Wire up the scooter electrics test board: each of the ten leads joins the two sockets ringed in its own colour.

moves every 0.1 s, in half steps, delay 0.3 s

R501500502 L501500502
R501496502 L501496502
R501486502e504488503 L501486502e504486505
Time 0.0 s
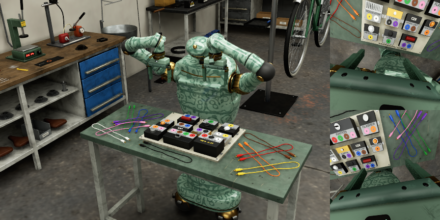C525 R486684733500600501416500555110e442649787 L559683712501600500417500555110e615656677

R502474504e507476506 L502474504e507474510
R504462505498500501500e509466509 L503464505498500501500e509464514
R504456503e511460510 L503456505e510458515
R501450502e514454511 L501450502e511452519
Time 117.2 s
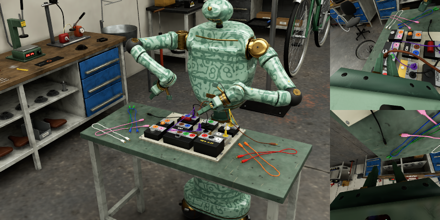C525 R475717752459570559427514433040e451642765 L533708674417555506533541585011e651692678

R493554519503506515500 L456548521526488474500
R497540509 L456548521526486474500
R500524504 L456544521522488479500
R501512502 L457540518515492486500
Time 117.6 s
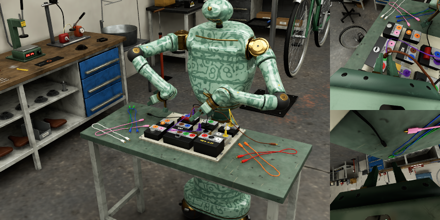C525 R471732761451558566420501440040e453654763 L523719678428569513532517593011e635696675

L463534512509496492500
R500502500 L474524507
L485514503
L492506503
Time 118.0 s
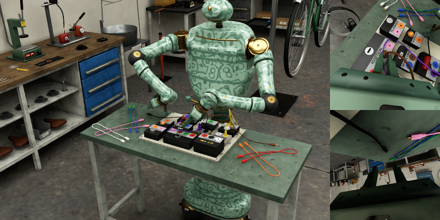C525 R471736762451557566420500440040e454659762 L514729682438576518526499596011e621698675

L497502502
L498500501
hold
hold
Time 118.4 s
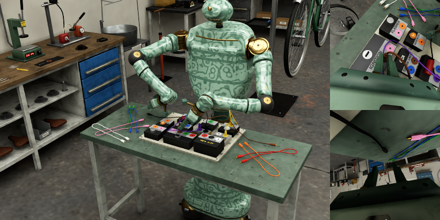C525 R471737762451557566420500440040e454659762 L511732683438576518526498596011e616699677

hold
hold
R493510507500500500487 L502502503
R484524513 L504504507
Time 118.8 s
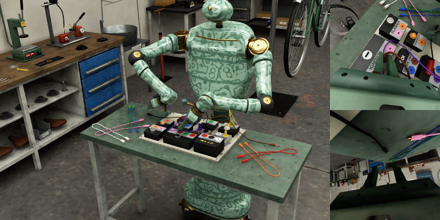C525 R471737762451557566420500440040e454659762 L511732683438576518526498596011e616699677

R480538513 L503506505
R484546508 L501506502
R492544505 L500508500
R497536502 L501510502
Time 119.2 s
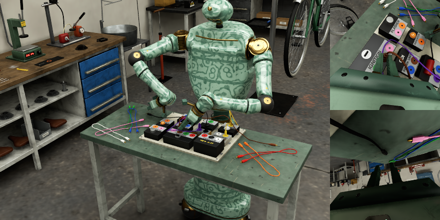C525 R469740764451557566420500440027e453661763 L511732684438576518526498596011e617699677

R498528501 L503512501
R498518501 L503514501
R500508500
hold
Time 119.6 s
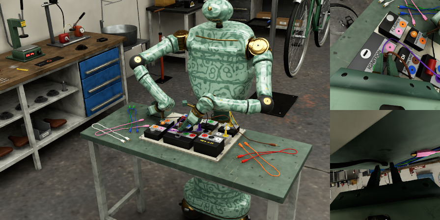C525 R467749765451557566420500440027e454667764 L511734684438576518526498596011e617700678

R500508500499500498473 L500508500
hold
hold
hold
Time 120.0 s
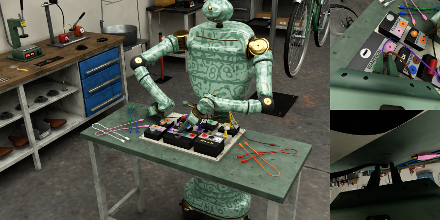C525 R467750765451556566420500440026e455668764 L511735684437576518526499596011e617701678

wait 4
L500514500
L502518499
L503522501
L502526499
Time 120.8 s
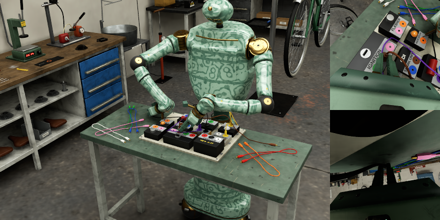C525 R467750764451556567420500441010e455668764 L511735684437576518526499596011e617701678

L502524499
hold
L502524499500498493500
hold
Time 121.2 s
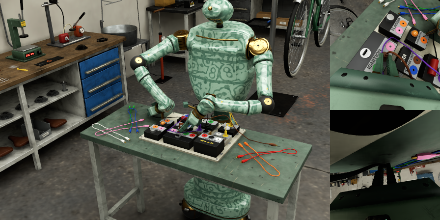C525 R467750764451556566420500440010e455668764 L511736684436575518526499596011e618701679

L502516499e494506506
L503510501
L501504502
L501500502
hold
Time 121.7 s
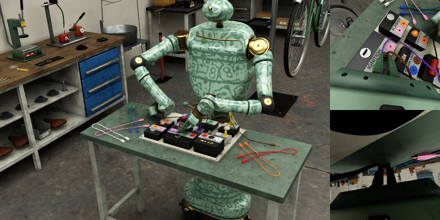C525 R467750764451556566420500440010e455668764 L511736684436575518526499597011e618702679

hold
L501500502502502499510
L501498502502502499504
L501498497
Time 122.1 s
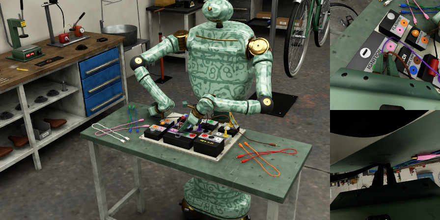C525 R467750764451556567420500441010e455668764 L511736684438576517525499597011e617701679

L499492498
L500490500
L500494500
hold
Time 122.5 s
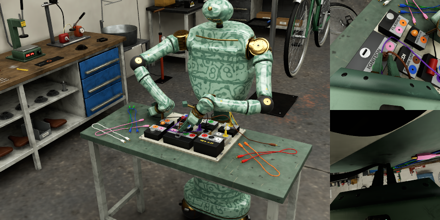C525 R467750764451556567420500441010e455668764 L511735684438577518526498596015e617701679

L500500500500500500485
hold
hold
hold
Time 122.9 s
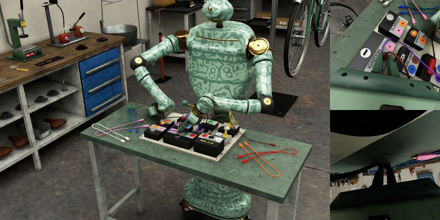C525 R467750764451556567420500441010e455668764 L512734684438577518526498596015e617701678

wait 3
L498506501
L500514500
L500520500
L500526500
L500524500
